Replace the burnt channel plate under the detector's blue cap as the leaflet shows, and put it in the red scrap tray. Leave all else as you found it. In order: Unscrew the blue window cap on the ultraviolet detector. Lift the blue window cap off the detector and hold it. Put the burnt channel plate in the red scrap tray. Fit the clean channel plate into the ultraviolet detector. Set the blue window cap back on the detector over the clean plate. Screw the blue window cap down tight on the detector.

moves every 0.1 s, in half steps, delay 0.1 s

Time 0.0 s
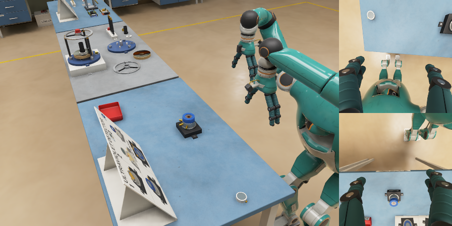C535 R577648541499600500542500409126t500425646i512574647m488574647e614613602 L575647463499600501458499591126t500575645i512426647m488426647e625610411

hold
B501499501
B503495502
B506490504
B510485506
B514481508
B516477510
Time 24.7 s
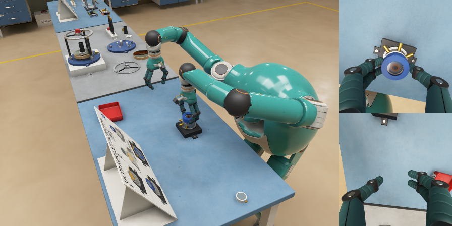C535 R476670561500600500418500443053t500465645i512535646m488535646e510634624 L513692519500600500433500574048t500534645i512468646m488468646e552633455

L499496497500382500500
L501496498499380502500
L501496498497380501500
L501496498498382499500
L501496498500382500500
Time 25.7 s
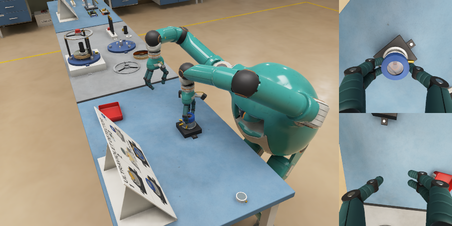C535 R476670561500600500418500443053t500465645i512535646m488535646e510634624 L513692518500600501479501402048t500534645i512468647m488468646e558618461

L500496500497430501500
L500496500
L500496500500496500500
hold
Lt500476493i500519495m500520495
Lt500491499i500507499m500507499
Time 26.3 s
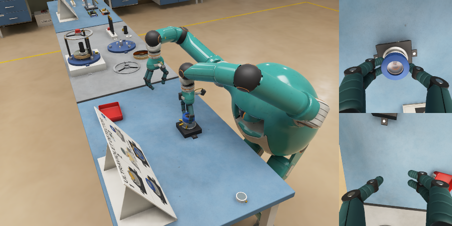C535 R476670561500600500418500443053t500465645i512535646m488535646e510634624 L513692518500600500521500402048t500534645i512468647m488468647e560614464

L500496500500502500500t500501500i500499500m500499500
L500496500500504500500t500502500i500498500m500498500
L501498498500512500500t500503500i500497500m500497500
L501500498500548500500t500503500i500496500m500496500
L500502500498588499500t500504500i500494500m500495500
L500502500500608500500
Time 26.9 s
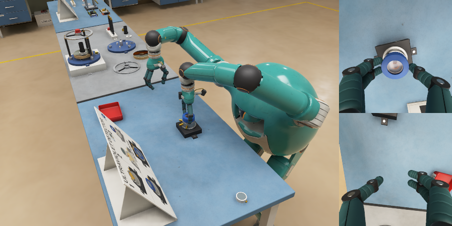C535 R476670561500600500418500443053t500465645i512535646m488535646e510634624 L513691518500600500505500400056t500538645i512464647m488465647e560615463

L500500500500612500500i500497500
L500500500500614500500i500499500
L500500500501614498500
L500502500501612498500e489524491
L500502500500612500500
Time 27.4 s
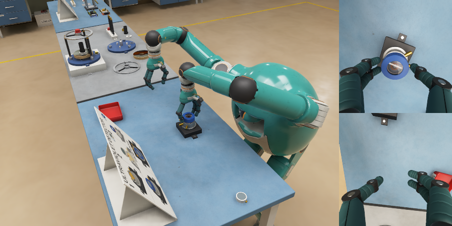C535 R476670561500600500418500443053t500465645i512535646m488535646e510634624 L513691518500600500412500453063t500541645i512460647m488461647e556624457

L502500501500612500500
L502500501500612500500
L500500500500612500500
L500500500500612500500
L499502502500612500500
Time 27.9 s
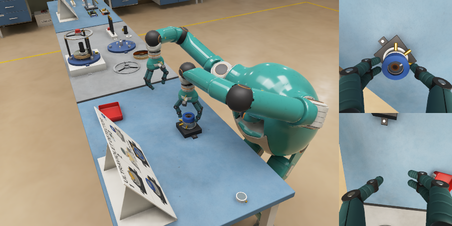C535 R476670561500600500418500443053t500465645i512535646m488535646e510634624 L513691518500600500414500552063t500541645i512460647m488461647e553631455

L499502502500612500500
L500500500501612498500
L500500500501612498500e495516497
L500500500500612500500
L500500500500612500500
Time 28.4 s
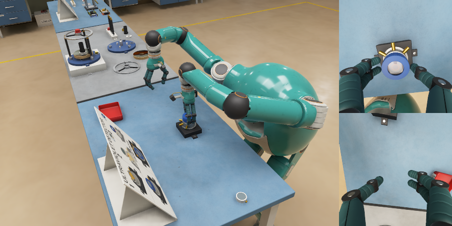C535 R476670561500600500418500443053t500465645i512535646m488535646e510634624 L513691518500600500491500600063t500541645i512460647m488461647e551636454

L500500500500612500500
L500500500500612500500
L500502500500612500500
L500502500501612498500
L500500500501612498500
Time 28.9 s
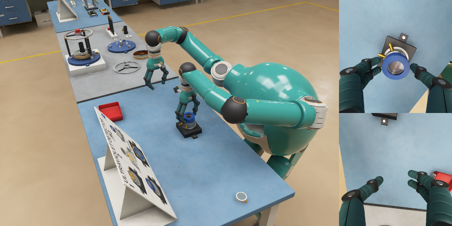C535 R476670561500600500418500443053t500465645i512535646m488535646e510634624 L513691518500600500586500550063t500541645i512460647m488461647e550642454

L500498500500604500500
L500500500500566500500
L500500500500526500500
L500500500
hold
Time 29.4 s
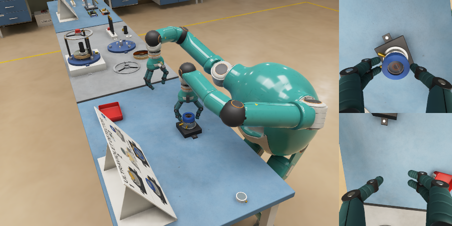C535 R476670561500600500418500443053t500465645i512535646m488535646e510634624 L513691518500600500600500491063t500541645i512460647m488461647e549644454

Lt500496500i500504500m500504500
L500500500500498500500t500495500i500505500m500505500
Lt500495500i500505500m500505500
L500500500500498500500t500495500i500505500m500505500
L500500500500496500500t500499500i500505500m500505500
Lt500501500i500505500m500505500
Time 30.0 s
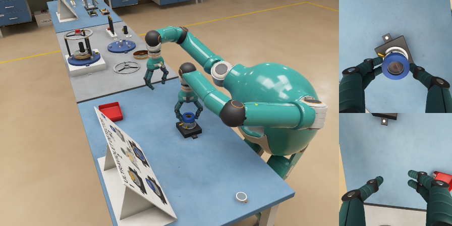C535 R476670561500600500418500443053t500465645i512535646m488535646e510634624 L513691518500600500600500493053t500536646i512465647m488466647e549644454

L500500500500498500500t500501500i500501500m500500499
L500500500498496499500t500487497i500508498m500508498
L500500500498488499500t500474493i500517496m500517496
L500500500500452500500t500466488i500524492m500524493e504488498
L500498500501412503500t500468489i500524493m500524493
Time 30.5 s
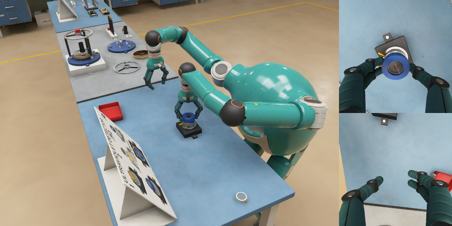C535 R476670561500600500418500443053t500465645i512535646m488535646e510634624 L513692518500600500600500502048t500534645i512469646m488469646e550643454

L498498499499392502500t500468489i500525493m500525493
L498498499500388500500
L498496499500388500500
L498496499499388502500
L498496499499388502500
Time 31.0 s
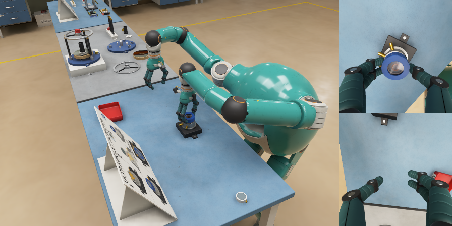C535 R476670561500600500418500443053t500465645i512535646m488535646e510634624 L513691518500600500562500579047t500534645i512469646m488469646e550640454

L498496499499386502500
L498496499499386502500e508474503
Re497506501 L498496499499388502500
L498496499499388502500
L498496499500388500500
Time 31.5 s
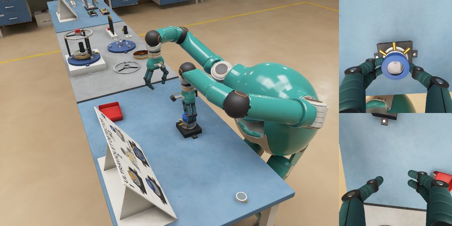C535 R476670561500600500418500443053t500465645i512535646m488535646e510634624 L513691519500600500464500593047t500534645i512469647m488469646e552634455

L498496499500388500500
L498494499499388502500e512468508
L498494499499388502500
L499494497500388500500
L499494497500388500500
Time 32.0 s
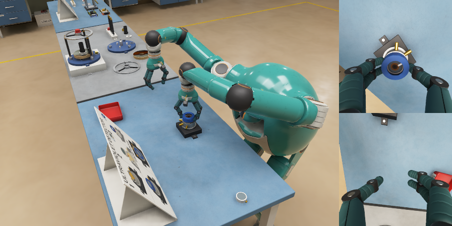C535 R476670561500600500418500443053t500465645i512535646m488535646e509635624 L513691519500600500401500517047t500533645i512469647m488469646e554628456

L501494498497388501500
L500494500497388501500
L501494498500386500500
L501496498500386500500e516466515
L500500500500388500500
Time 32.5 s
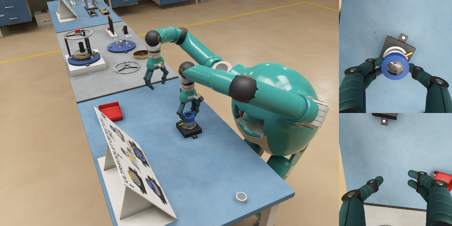C535 R476670561500600500418500443053t500465645i512535646m488535646e509635623 L513690518500600500444500417047t500533645i512469647m488469646e558619460

L499500502499388502500
L500498500500396500500
L500496500500434500500
L500496500
L500494500
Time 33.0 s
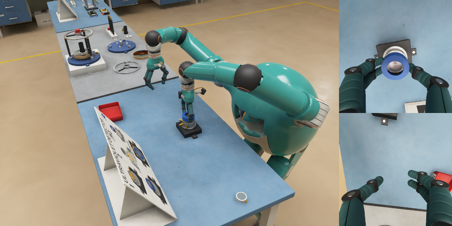C535 R476670561500600500418500443053t500465645i512535646m488535646e509635624 L513690518500600500521500402047t500533645i512469647m488469646e561614464

L500492500
hold
hold
hold
L500486500
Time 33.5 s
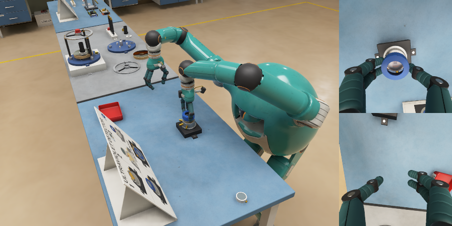C535 R476670561500600500418500443053t500465645i512535646m488535646e509635624 L512689518500600500521500402047t500533645i512469647m488469646e561614464

R501500498 L501468498
R508500491500494500500 L502450487
R518502480500488500500 L500444471
R532506461500478500500 L499456440
R549508444500470500500 L497476410
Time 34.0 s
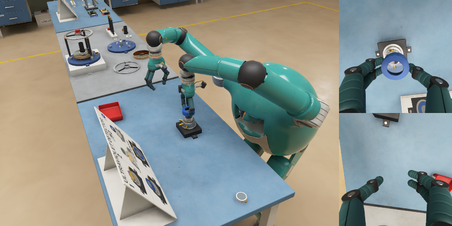C535 R478670559500600500420500440053t500465645i512535646m488535646e508635623 L513680516500600500521500402047t500533645i512469647m488469646e564610462

R562510428501460498500 L497492388
R570510419499454497500 L497498381
R572512416498452499500e423540416 L499502377
R572512416498454499500e431528405 L499502377
R570514419500456500500e445510402 L497502376
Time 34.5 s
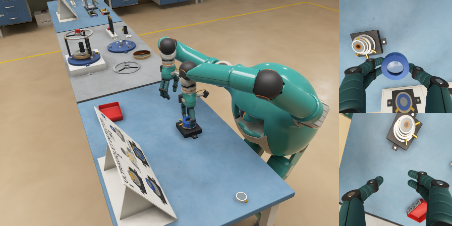C535 R494673540500600500447500415053t500465645i512535646m488535646e492644608 L512676487500600500521500402047t500533645i512469647m488469646e571610441

R567518424500458500500e459498406 L496500378
R558524433499462497500e469498415 L497500376
R548528445499468497500e476508427 L498500379
R530530465498480499500 L498502379
R514526485498490499500 L496502378
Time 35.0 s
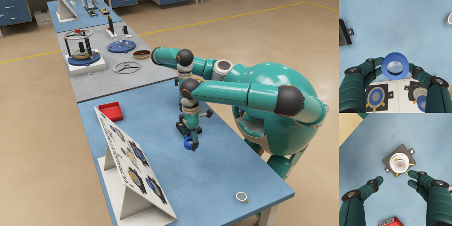C535 R511678521500600500481500402053t500465645i512535646m488535646e481646584 L512677454500600500521500402047t500533645i512469647m488469646e580614424

R504514498 L496500378500500500500
R500506500 L498502379
L498502379
R500500500 L499502382
L498502398e499516490
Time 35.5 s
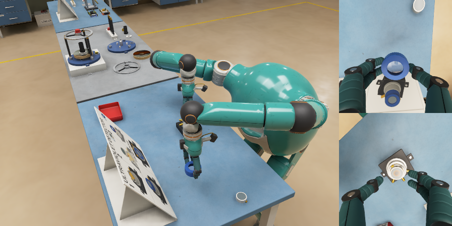C535 R513682519500600500486500401053t500465645i512535646m488535646e480648582 L511677421500600500521501402047t500533645i512469647m488469646e586621414

L498500415
L498498434
L499500447
L498500470
L499500490
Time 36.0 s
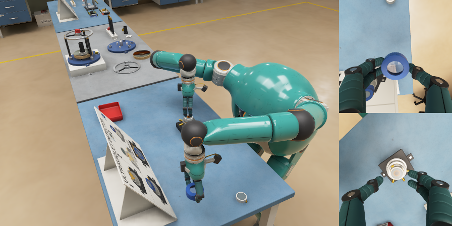C535 R513682519500600500486500401053t500465645i512535646m488535646e480648582 L511677399500600500521500402047t500533645i512469647m488469646e584625412

hold
hold
R498508499t500503500i500498500m500498500
R498518499t500511498i500492499m500492499
R498528499t500504500i500497500m500497500
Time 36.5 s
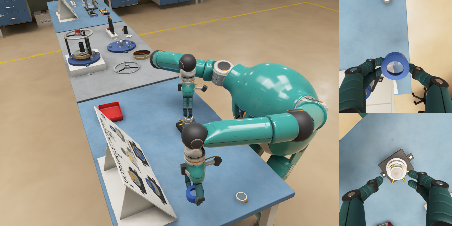C535 R513683519500600500486500401052t500465645i512534646m488534646e480648582 L511677397500600500521500402047t500533645i512469647m488469646e584626412

R498534499t500512498i500490499m500490499
R498530499t500495501i500502501m500502501
R500522500
hold
R500504500
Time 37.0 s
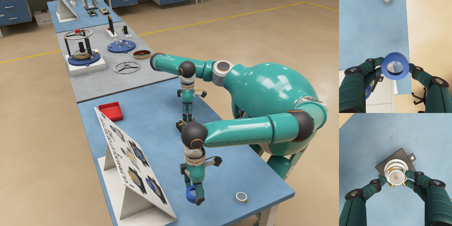C535 R512690518500600500486500401045t500469645i512530647m488530647e480652583 L511677398500600500521500402047t500533645i512469647m488469646e584626412

R500500500
hold
Rt500504500i500496500m500496500
Rt500505500i500495500m500495500
Ri500495500m500495500
Rt500505500i500495500m500495500
Rt500505500i500495500m500495500
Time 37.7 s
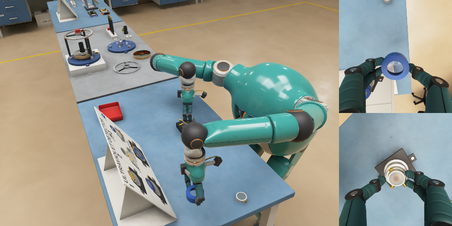C535 R512690518500600500486500401038t500471645i512527647m488527647e480652583 L511677398500600500521500402047t500533645i512469647m488469646e584626412

Rt500505500i500495500m500495500
Rt500505500i500498500m500495500
Rt500502499i500498499m500498499
Rt500507498i500494498m500494498
Rt500512496i500490497m500491497
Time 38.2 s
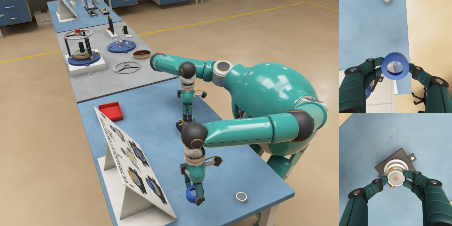C535 R512690518500600500486500401031t500475645i512524647m488523647e480652583 L511677398500600500521500402047t500533645i512469647m488469646e584626412

R500498500t500511497
R500488500
R497472501500502500500m500491498
R485458505500512500500t500511497
R466452511502528501500i500491498e509474523
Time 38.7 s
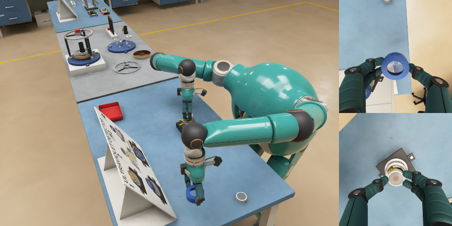C535 R511685519500600500482500402030t500476645i512523646m488522646e480650583 L511677397500600500521500402047t500533645i512469647m488469646e584626412

R437466523502550501500e516478551
R413486534500570500500e524488566
R398500539500582500500e526494570
R392506541502588501500t500512496i500490497m500491497e527490561
R389506542502590501500t500513495m500490497e523494549
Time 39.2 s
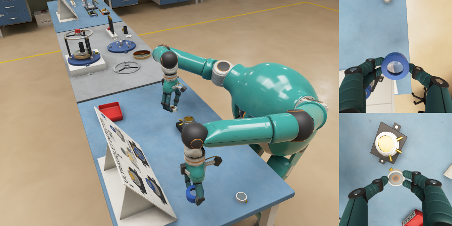C535 R491681526501600500433500426029t500476645i512523647m488522647e485647595 L511677398500600500521500402047t500533645i512469647m488469646e584626412

R389508542501592503500
R387510541501592503500
R386510543501592503500 Lt500469490i500526492
R386508543501592503500
R387508541501590503500
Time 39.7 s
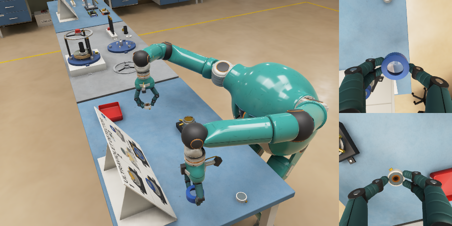C535 R461683538501600500400501502029t500476645i512523646m488522646e489646604 L511677398500600500521500402047t500533645i512469647m488469646e584625412

R387510541502590501500
R387510541502592501500
R389510537501588503500e483508465
R395514536501584503500e479504455
R404520533501576503500
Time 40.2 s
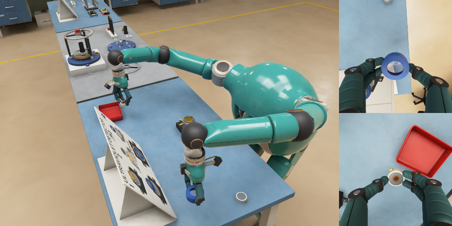C535 R431685549501600500434501575029t500476645i512523646m488522646e485649598 L511677398500600500521500402047t500533645i512469647m488469646e584625412

R420528527501564503500
R450530515502540504500
R475528505503518502500
R491516499502506501500
hold
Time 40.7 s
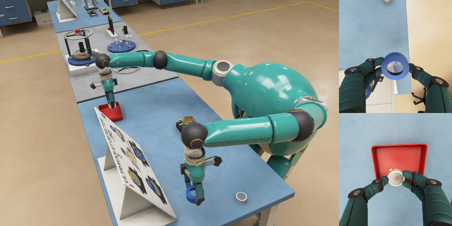C535 R417692555501600500470500595029t500476645i512523646m488522646e481652588 L511677398500600500521500402047t500533645i512469647m488469646e584625412

R499500497499500502500
hold
hold
R497512505
R492526512
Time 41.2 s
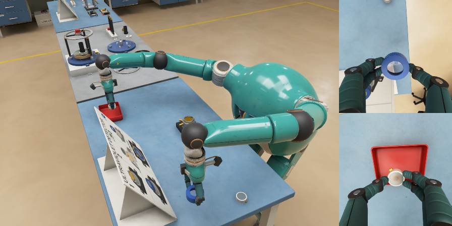C535 R416693555500600500470500595029t500476645i512523646m488522646e481652588 L511677397500600500521500402047t500533645i512469647m488469646e584625412

R494544513
R497554508
R498546503
R500530500
R501514498
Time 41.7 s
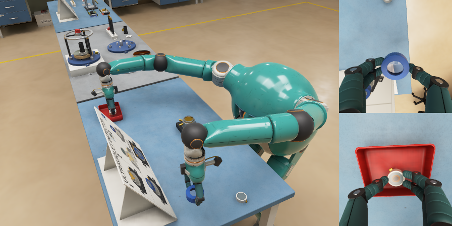C535 R415704557500600500470500595029t500476645i512523646m488522646e481656590 L511677398500600500521500402047t500533645i512469647m488469646e584625412

R500504500
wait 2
Rt500506498i500495499m500495499
Rt500500501i500499500m500499500
Rt500499500i500502500m500502500
Rt500498500i500503500m500503500
Rt500497500i500504500m500504500
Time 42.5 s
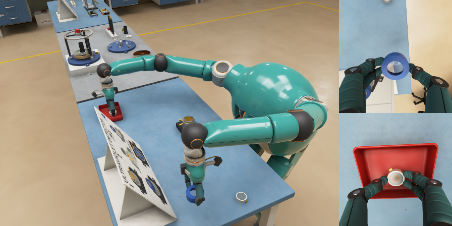C535 R415705557500600500470500595033t500475646i512524647m488524647e481657591 L511677398500600500521500402047t500533645i512469647m488469646e584625412

Rt500492500i500508500m500508500
hold
hold
hold
hold
R500492500
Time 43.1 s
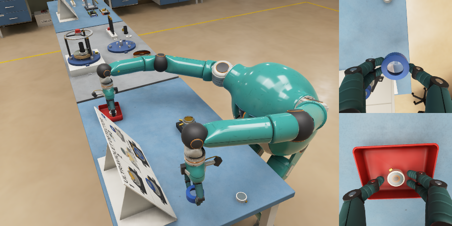C535 R415705557500600500470500595049t500467645i512533647m488532647e481657590 L511677398500600500521500402047t500533645i512469647m488469646e584625412

R500478500
R502460497
R507440493500498500500
R525436476500492500500
R548450452500484500500
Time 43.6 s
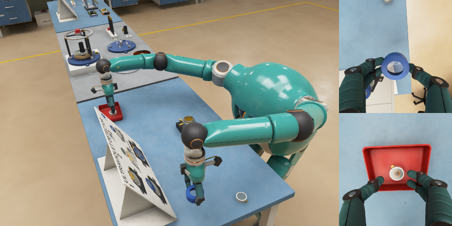C535 R417695555500600500469500595049t500466645i512533647m488532647e482652590 L511677398500600500521500402047t500533645i512469647m488469646e584625412

R567468434500478500500
R579484423501474498500
R585496417501472498500
R588500414499470497500
R589500412498470499500
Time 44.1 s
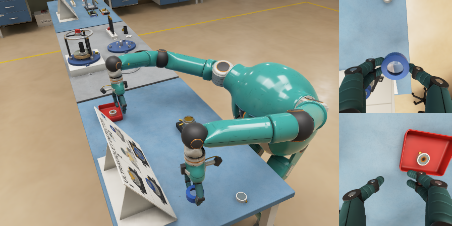C535 R436689536499600501448499586049t500466645i512533647m488532647e482652591 L511677398500600500521500402047t500533645i512469647m488469646e584625412

R589502412498470499500e491500473
R589502412499470497500e491498466
R589502412499470497500
R589500412499470497500
R588498414498470499500e492490440 Le502498501
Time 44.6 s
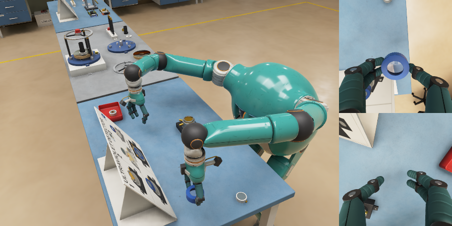C535 R460689513500600500427500568049t500466645i512533647m488532647e479652580 L511678398500600500521500402047t500533645i512469647m488469646e584626412

R588502414500470500500e493486433
R588502414500470500500
R589502412498470499500e498490420
R588502414499472497500e504482417 Le500500500
R588500414498472499500e510484411
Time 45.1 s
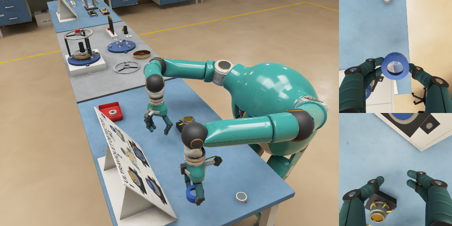C535 R484689489499600500411499545049t500466645i512533647m488532647e479648559 L511677397500600500521500402047t500533645i512469647m488469646e584625412

R588502414500470500500
R586498413498470499500
R588500414498470499500
R588500414498470499500
R589502412500470500500
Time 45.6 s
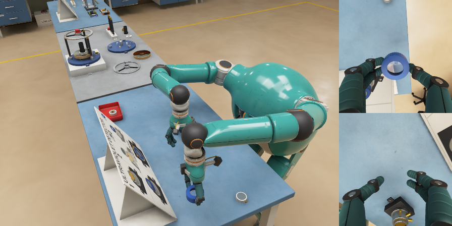C535 R505690468500600500402500522049t500466645i512533647m488532647e483648538 L511677398500600500521500402047t500533645i512469647m488469646e584625412

R589502412500470500500
R588502414498470499500
R588500414498470499500
R588500414497472501500
R588502414497472501500
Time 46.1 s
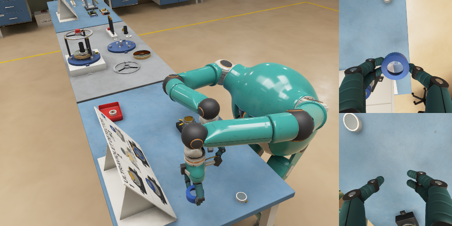C535 R529690445500600501400500494049t500466645i512533647m488532647e500647512 L511677398500600500521500402047t500533645i512469647m488469646e584625412

R584504416498472499500
R578510422500472500500
R570518429497476501500
R554524447497482501500
R529528471497490501500
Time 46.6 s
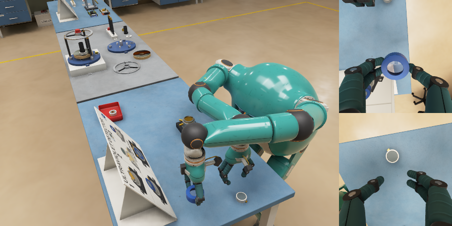C535 R551692424500600501405500469049t500466645i512533647m488532647e526647493 L511677397500600500521500402047t500533645i512469647m488469646e584625412

R510522488
hold
R500502500
R500500500500500500500
R500500500
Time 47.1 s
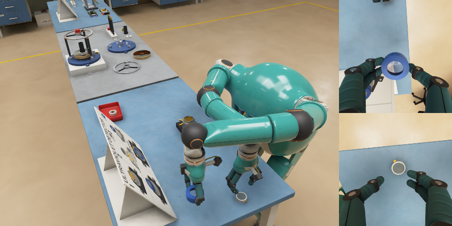C535 R554697420500600500406500465049t500466645i512533647m488532647e532649490 L511677398500600500521500402047t500533645i512469647m488469646e584625412

R500500500
R499504497i500499500
R498514492
R498526489
R495536485
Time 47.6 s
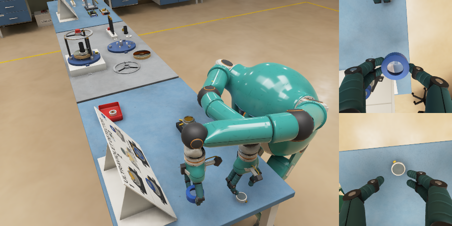C535 R554699418500600500406500465049t500466645i512532647m488532647e533651489 L511677398500600500521500402047t500533645i512469647m488469646e584625412

R497536486
R500530493
R501520498
hold
hold
